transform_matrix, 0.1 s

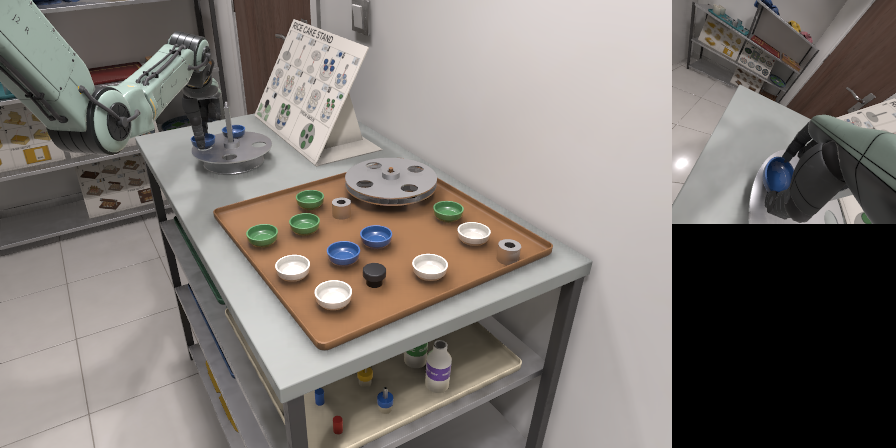R 629 402 75, 1 1 -100, 64 77 1, 33, tips 20 20 148, 20 90 150, 8 54 76, -14 51 68. Base. Camera -34 -709 562, 61 61 -51, 69 -72 -3
matrix: -0.767 0.641 0.008 0.629 0.641 0.767 0.008 0.402 -0.001 0.011 -1.000 0.075; gripper: 0.033; thumb: 0.020 0.020 0.148; index: 0.020 0.090 0.150; middle: 0.008 0.054 0.076; ring: -0.014 0.051 0.068
base: 0.000 0.000 0.000

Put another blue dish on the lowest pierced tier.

matrix: -0.767 0.641 0.009 0.629 0.641 0.767 0.008 0.402 -0.002 0.012 -1.000 0.071; gripper: 0.017; thumb: 0.022 0.039 0.145; index: 0.022 0.074 0.147; middle: 0.008 0.053 0.077; ring: -0.013 0.051 0.067
